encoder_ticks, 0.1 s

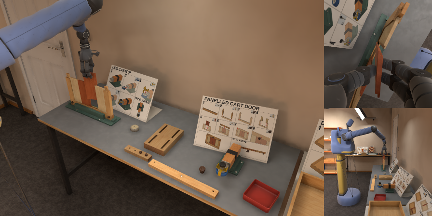R joints 107 13 -121 89 -66 19 -39, 814 -7 312, -5 -3 -100, -92 -39 5, 3, tips 0 -13 176, 15 13 177, -15 13 178. Torso joints 893. Base. Camera -260 -1311 1101, 69 48 -54, 56 -83 -2
3265,2196,671,3056,1301,2263,1608,3,0,-13,176,15,13,177,-15,13,178,893,0,0,2048

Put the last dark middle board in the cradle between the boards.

3233,2194,663,3049,1318,2234,1608,0,0,8,166,15,-4,170,-15,-5,170,893,0,0,2048
